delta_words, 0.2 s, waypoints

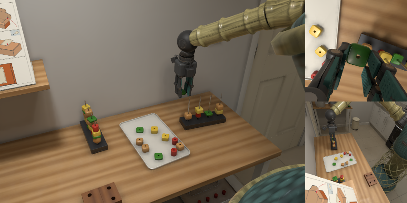R 140 619 1020, -1 100 0, 94 1 34, 32. Base. Camera 814, 0 55 83, 100 -1 0

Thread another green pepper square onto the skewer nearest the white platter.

R right 27 up 2 away 1 cw 2 tipright 1 close 2 B500500500
